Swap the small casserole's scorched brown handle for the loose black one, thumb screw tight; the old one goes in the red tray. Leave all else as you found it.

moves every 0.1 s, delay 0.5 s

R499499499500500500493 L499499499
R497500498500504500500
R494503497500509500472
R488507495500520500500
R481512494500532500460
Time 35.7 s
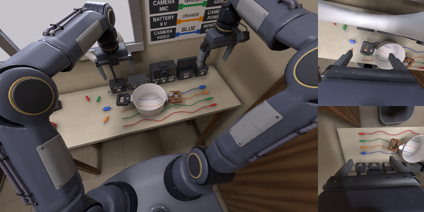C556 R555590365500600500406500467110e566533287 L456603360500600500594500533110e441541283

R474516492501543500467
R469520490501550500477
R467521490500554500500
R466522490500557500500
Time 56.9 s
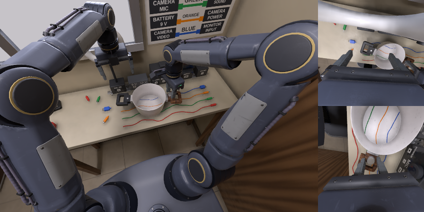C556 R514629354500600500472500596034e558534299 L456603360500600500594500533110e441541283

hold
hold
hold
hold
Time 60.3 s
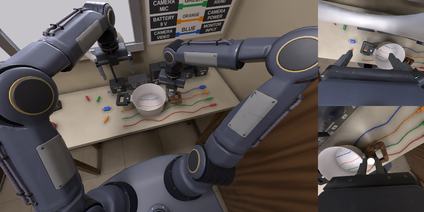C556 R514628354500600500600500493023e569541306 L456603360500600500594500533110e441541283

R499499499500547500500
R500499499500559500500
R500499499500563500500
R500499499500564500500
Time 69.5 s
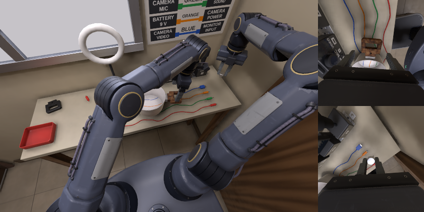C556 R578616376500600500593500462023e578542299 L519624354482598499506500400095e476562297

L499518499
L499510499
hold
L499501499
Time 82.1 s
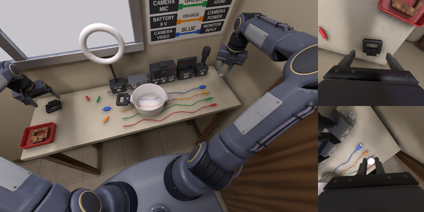C556 R579616376500600500592500461023e579542299 L360638348492598516413501451084e391555269

L497510505
L498505503
hold
hold
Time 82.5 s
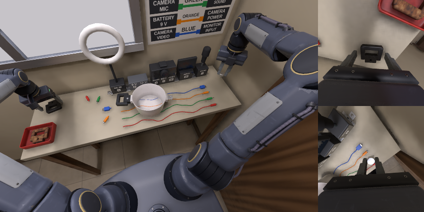C556 R579616376500600500592500462023e579542299 L359647348491599515413500451084e389559271

hold
L500499499501500500460
L500499499501500500460
L500499499500500500460
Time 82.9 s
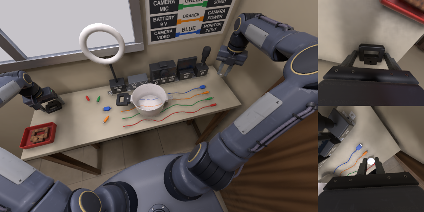C556 R579616376500600500592500462023e579542299 L358650350492599515413500451084e388561274

L501499499500500500460
L501500499500500500490
L500500499500500500490
L500499499500500500490
hold
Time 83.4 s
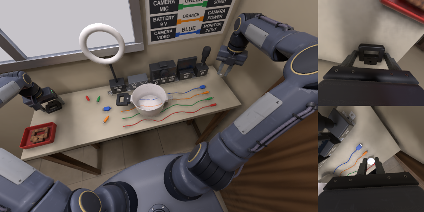C556 R579616376500600500592500462023e579542299 L358650350491598515413500451074e388561273

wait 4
L501498498
L502495497
L504489493
L506483488
L510475482
L514468478500499500500
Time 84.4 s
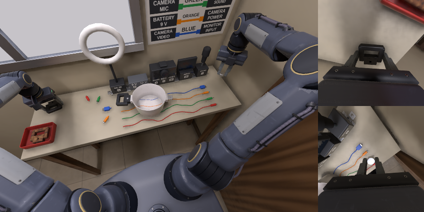C556 R579616376500600500592500462023e579542299 L358650350491598515413500451071e388561273

L521459477500497500500
L527457479499495500500
L539461483499492500500
L550469487500490499500
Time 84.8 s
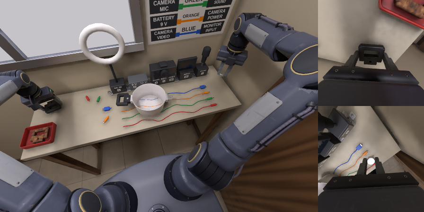C556 R579616376500600500592500462023e579542299 L360645346491598515413500451071e390555268

L560480492500488499500
L566490496500487500500
L570497500499487500500
L571499502500488499500
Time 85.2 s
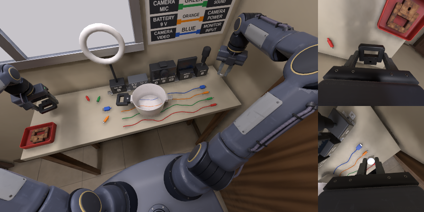C556 R579616376500600500592500462023e579542299 L369629338490598515416500447071e399544258

L570499504500488499500
R500499499 L570499506500487500500
L572499508500487500500
L572500508500487499500
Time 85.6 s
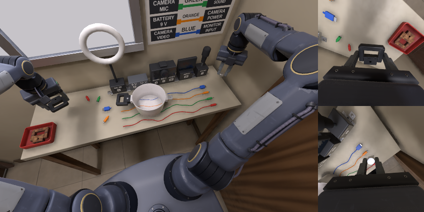C556 R579616376500600500592500462023e578542299 L390622336488598513424500434071e405539254

L570500509500487499500
L571500510500486500500
L569499510500487500500
L571499510500487499500
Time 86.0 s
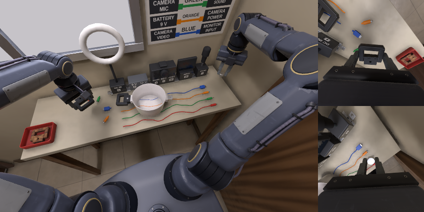C556 R579616376500600500592500462023e578542299 L423622338486598511439500421071e414537262

L570499510501487499500
L570500511501487500500
L571500511500487500500
L569500511500487499500
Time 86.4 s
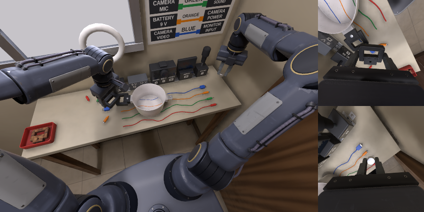C556 R578616376500600500592500462023e578542299 L451622342484598507455499411071e426539275

L569499510501488499500
L569500510501488500500
L569503509500487500500
L564507509500488500500
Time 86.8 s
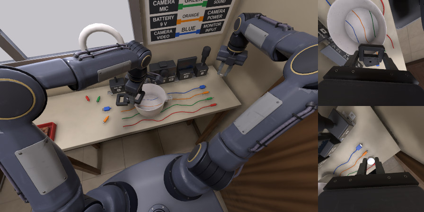C556 R579616376500600500592500462023e578542299 L480622347483598505472500404071e445544287

L551513507501490499500
L537519505501492499500
L521523503501495499500
L508523501501497500500
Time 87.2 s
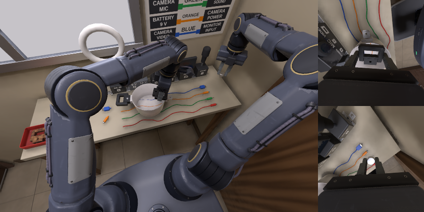C556 R578616376500600500592500462023e578542299 L509622351482598501490499401071e468556296

L499516499
L497510499
L498504499
hold
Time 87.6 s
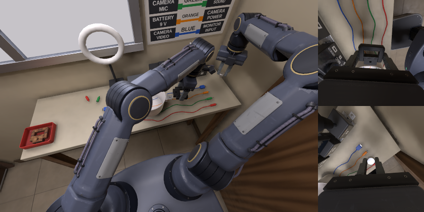C556 R578616376500600500592500462023e578542299 L529629354482598499504500400071e484571299

hold
hold
hold
hold
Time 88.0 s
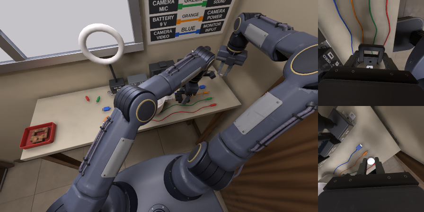C556 R578616376500600500592500462023e578542299 L529635354482598499505500400071e484572299

hold
L498499498
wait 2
L500499499
hold
L498498499
L495498498500501500500
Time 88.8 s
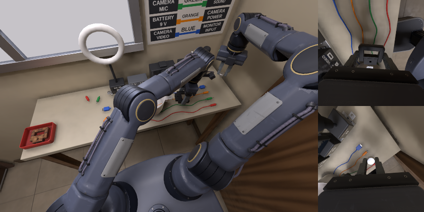C556 R578616376500600500592500462023e578542299 L529636354482598499505500400071e483572299

L492498498
L491498498
L490498499
L490499498
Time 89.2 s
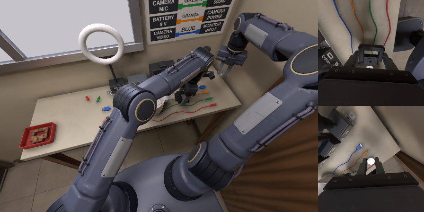C556 R578616376500600500592500462023e578542299 L529636354482598499505500400071e483572299

L488499498
L487499498
L487499498
L489499498
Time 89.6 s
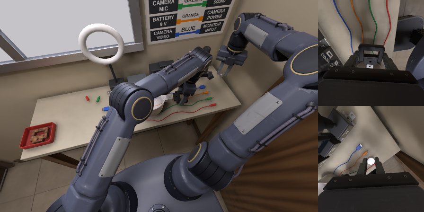C556 R578616376500600500592500462023e578542299 L526635354482598499504500400071e480569299

L492499499
L495498499
hold
hold
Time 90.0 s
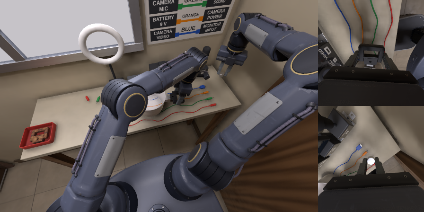C556 R578616376500600500592500462023e578542299 L521635354482598499504500400071e476565299

hold
L499499499500500500513
hold
hold
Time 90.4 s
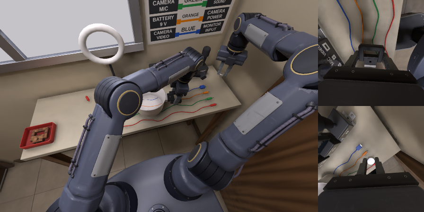C556 R578616376500600500592500462023e578542299 L519635354482598499504500400071e475564299

hold
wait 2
L499498498
L499494498
R496499497500499500500 L498486498
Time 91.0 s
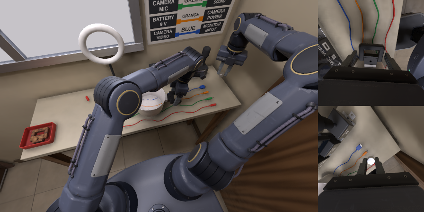C556 R578616376500600500592500462023e578542299 L519635354482598499505500400084e474564299

R490499495500498500500 L496478497
R479499492500495500500 L488474494
R466499488501493500500 L476474488
R453499483501491500500 L461478482
R443500479500489500500 L447483475
R436500477500487500500 L438488471
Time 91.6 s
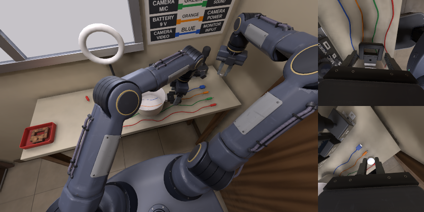C556 R577616375500600500593500462023e578541298 L518632354482598499505500400084e474562298

R436500477500486500500 L435491470
R436500476500486500500 L434492469499499500500
R434501476500486500500 L432491468
R439501478500488501500 L437491470
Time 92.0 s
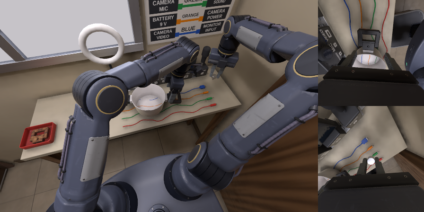C556 R562616370500600500596500472023e574538294 L507622348483598500504500400084e460549291

R446501481499489501500 L443491473
R459500485500492501500 L455493479
R472500489500494500500 L470495486
R485499494e500504509 L483497492
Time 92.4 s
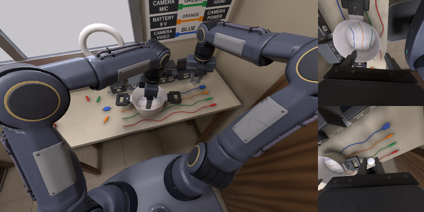C556 R536617361501600500600499492023e571537295 L481619336483599499505500400084e440538277

R494499497 L493498496
R499499499
hold
hold
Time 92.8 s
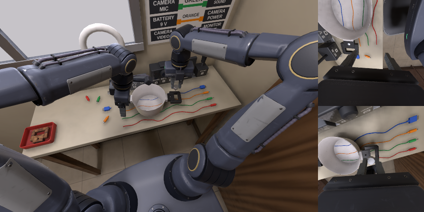C556 R517617354500600500600500505023e569538300 L460616327483599499505500400084e428533264

hold
hold
L501500499
hold
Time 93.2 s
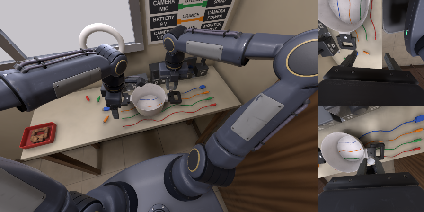C556 R514617353500600500600500507023e569539302 L457615326483599499505500400084e428533263

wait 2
R500504499
R500510499
R500517499
R499520499
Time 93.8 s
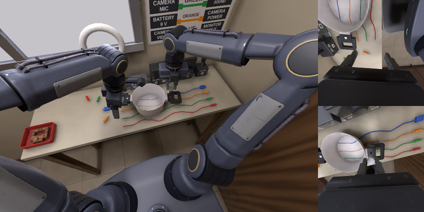C556 R514617354500600500600500507023e569539302 L457616326483598499505499400084e428533263

R500518499
R500513499
R500508499
R500506499
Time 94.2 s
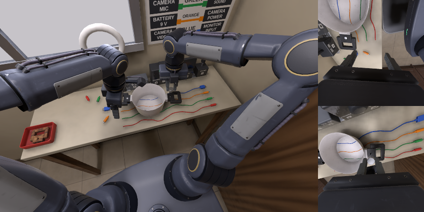C556 R514621354500600500600500507023e569539303 L457616326483598499505499400084e428533263

R500504499
R500502499
hold
hold
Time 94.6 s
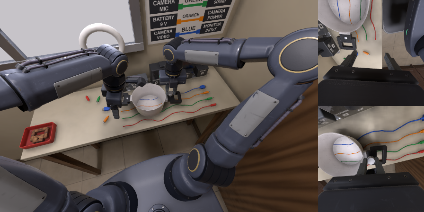C556 R514627354500600500600500507023e569541306 L457616326483598499505499400084e428533263

R499500499500524500500
R499500499500548500500
R499500499500561500500
R499500499500562500500
R499500499500563500500
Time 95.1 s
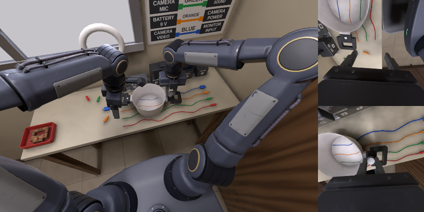C556 R514628354500600500600500507023e569541306 L457616326483598499505499400084e428533263

R499500499500563500500
R499500499500563500500
R499500499500564500500
R499500500500563500500
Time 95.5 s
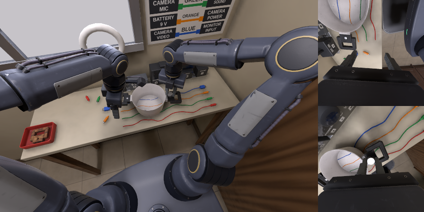C556 R514628354500600500584500446023e567539305 L457616326483598499505499400084e428533264

R499500500500563500500
R499500500500562500500
R499500499500563500500
R499500499501563500500e498499499
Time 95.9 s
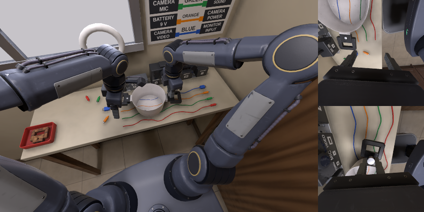C556 R514628354500600500512500401023e564537303 L457616326483598499505499400084e428533264

R499500499501563500500
R500500499500563501500
R500500499500563500500
R500500499500563500500
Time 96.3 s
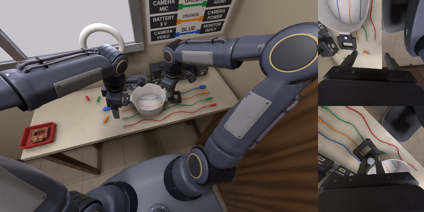C556 R514629354500600500431500428023e562536302 L457616326483598499505499400084e428533264

R500500499500562500500
R500500499500563500500
R500500499500562500500
R500500499500563500500
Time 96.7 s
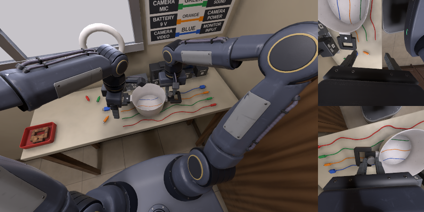C556 R514629354500600500400500509023e560535301 L457616326483598499505499400084e428533264

R500500499500563500500
R500500499500562500500
R500500499500557500511
R500500499500537500500
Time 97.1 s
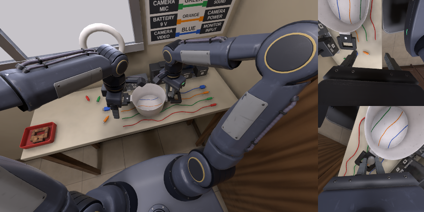C556 R514629354500600500443500582023e558534300 L457616326483598499505499400084e428533263

R500500499500516500500
hold
hold
hold
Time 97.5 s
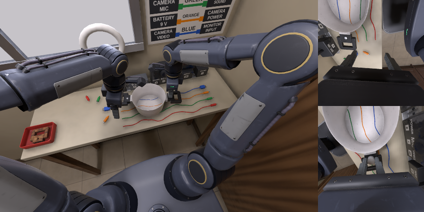C556 R514629354500600500527500596023e556534299 L457616326483598499505499400084e428533263

R500499499500496500500
R500499499500475500500
R500499499500453500500
R500499499501440500500
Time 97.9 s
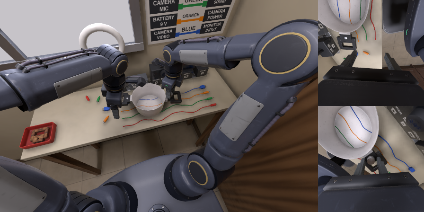C556 R514629354500600500548500588034e556533299 L457616326483598499505499400084e428533263

R500499499501437500500
R500499499500438500500
R500500499500437500500e507504505
R500500499500438500500
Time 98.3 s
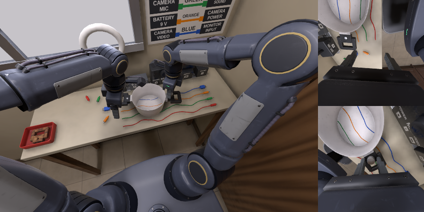C556 R514629354500600500518500598034e557534299 L457616326483598499505499400084e428533263

R500500499500437500500
R499499499500438500500
R500499499500436500500
R500499499501438500500
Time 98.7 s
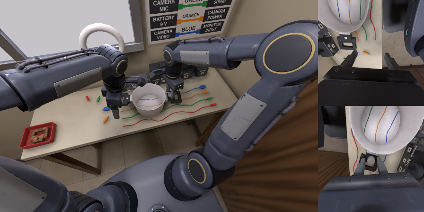C556 R514629354500600500436500577034e559535300 L457616326483598499505499400084e428533263

R500499499501437500500
R500499499500438500500
R500499499500438499500
R500499499500437499500
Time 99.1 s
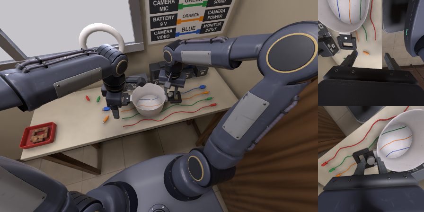C556 R514629354500600500400500499034e561536301 L457615326483598499505499400084e428533263

R500499499500437500500
R500499499500438500500
R500499499501437500500e508505505
R500500499501437500500
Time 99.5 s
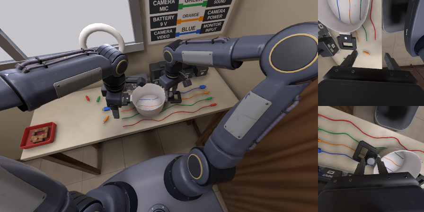C556 R514629354500600500437500423034e562537302 L457615326483598499505499400084e428533263

R500500499500438500500
R500499499500437500500
R500499499500438500500
R500499499500437500500
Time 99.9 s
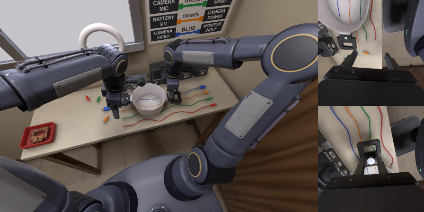C556 R514628354500600500521500402034e565538303 L457615326483598499505499400084e428533263

R500499499500441500466
R500499499500462500500
hold
hold
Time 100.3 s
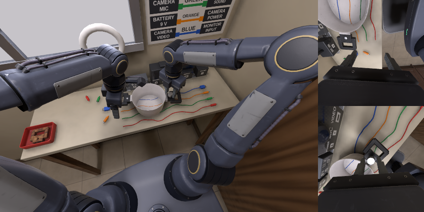C556 R514629354500600500588500453034e567540305 L457615326483598499505499400084e428533263

hold
hold
hold
hold
